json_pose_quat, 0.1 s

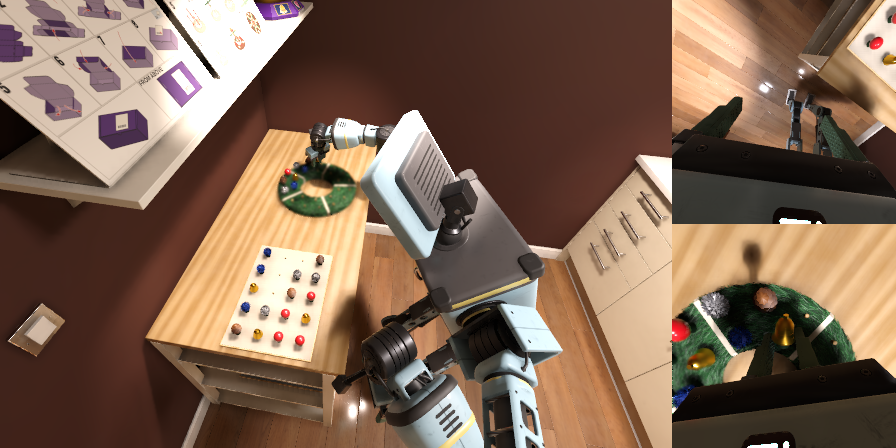R 341 -815 900, 3 -30 -95, -89 -45 11, 29. L 364 278 1104, 1 0 -100, 0 -100 0, 110. Base. Camera 499 458 1837, -14 -66 -73, -98 18 3
{"right": {"position": [0.341, -0.815, 0.900], "rotation": [0.123, 0.846, -0.511, 0.093], "gripper": 0.029}, "left": {"position": [0.364, 0.278, 1.104], "rotation": [0.000, 1.000, 0.000, 0.004], "gripper": 0.110}, "base": [0.000, 0.000, 0.000]}

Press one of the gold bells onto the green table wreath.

{"right": {"position": [0.340, -0.811, 0.890], "gripper": 0.000}}
